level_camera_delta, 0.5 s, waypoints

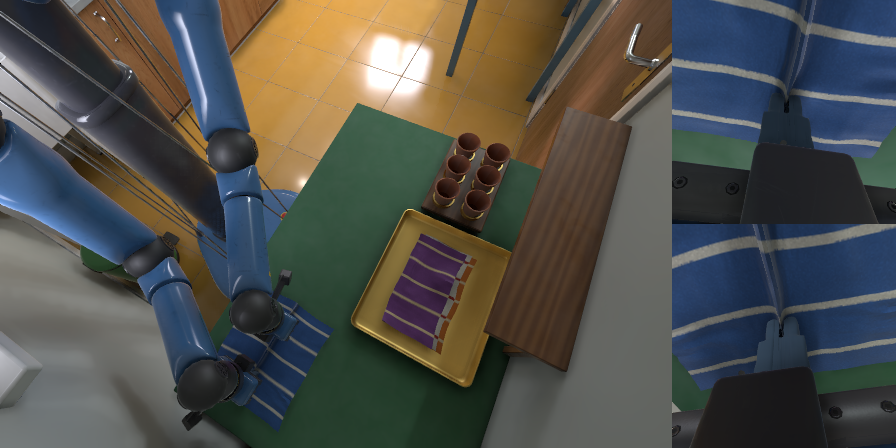R -257 778 -52, 2 100 -1, 86 -2 -51, 2. L -186 777 65, 2 100 0, -86 2 51, 2. Base. Camera 796, -7 92 38, 100 8 0

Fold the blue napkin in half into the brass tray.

R502465499495500490501 L501465499494500490501 B500500500
